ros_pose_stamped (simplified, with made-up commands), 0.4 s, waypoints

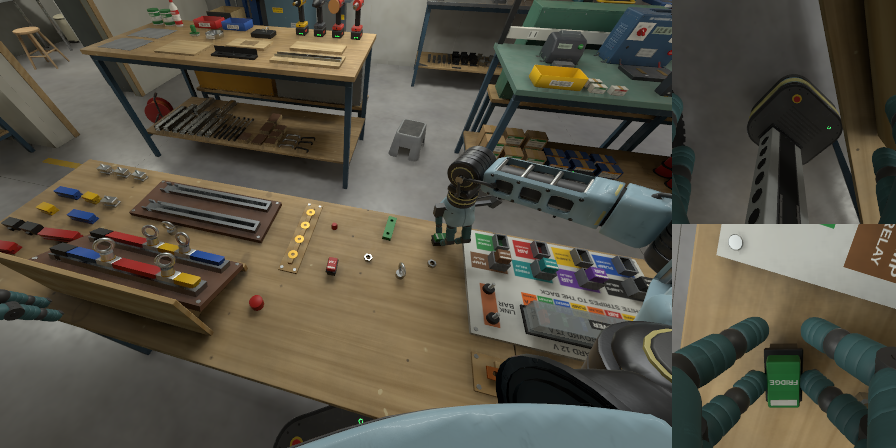R 433 -417 916, -3 -14 -99, -97 23 0, 18, tips 19 -16 131, 19 18 131, -19 18 132, -19 -18 131. L 336 398 1083, 0 0 -100, 68 -73 0, 112, tips 19 66 131, 19 -66 131, -19 -66 131, -19 66 131. Base. Head -16 50. Camera 126 -21 1449, 61 -18 -77, -28 -96 0
right_pose: {position: {x: 0.4327, y: -0.4169, z: 0.9165}, orientation: {x: 0.617, y: -0.784, z: 0.043, w: 0.055}}
right_gripper: {position: 0.0175}
right_thumb: {thumb_x: 0.0190, thumb_y: -0.0162, thumb_z: 0.1313}
right_index: {index_x: 0.0186, index_y: 0.0175, index_z: 0.1310}
right_middle: {middle_x: -0.0186, middle_y: 0.0177, middle_z: 0.1315}
right_ring: {ring_x: -0.0186, ring_y: -0.0182, ring_z: 0.1311}
left_pose: {position: {x: 0.3357, y: 0.3976, z: 1.0833}, orientation: {x: -0.930, y: -0.367, z: 0.001, w: 0.000}}
left_gripper: {position: 0.1117}
left_thumb: {thumb_x: 0.0186, thumb_y: 0.0661, thumb_z: 0.1311}
left_index: {index_x: 0.0186, index_y: -0.0661, index_z: 0.1310}
left_middle: {middle_x: -0.0186, middle_y: -0.0661, middle_z: 0.1310}
left_ring: {ring_x: -0.0186, ring_y: 0.0661, ring_z: 0.1310}
base: {forward: 0.0000, left: 0.0000, turn_left: 0.000}
head: {pan: -0.279, tilt: 0.877}

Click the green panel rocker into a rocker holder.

right_pose: {position: {x: 0.4324, y: -0.4184, z: 0.9585}, orientation: {x: 0.621, y: -0.781, z: 0.044, w: 0.054}}
right_gripper: {position: 0.0145}
right_thumb: {thumb_x: 0.0190, thumb_y: -0.0163, thumb_z: 0.1313}
right_index: {index_x: 0.0186, index_y: 0.0150, index_z: 0.1311}
right_middle: {middle_x: -0.0186, middle_y: 0.0150, middle_z: 0.1314}
right_ring: {ring_x: -0.0186, ring_y: -0.0153, ring_z: 0.1310}
left_pose: {position: {x: 0.3358, y: 0.3974, z: 1.0833}, orientation: {x: -0.930, y: -0.367, z: 0.001, w: 0.000}}
left_ring: {ring_x: -0.0186, ring_y: 0.0662, ring_z: 0.1310}
base: {forward: 0.0001, left: 0.0000, turn_left: 0.001}
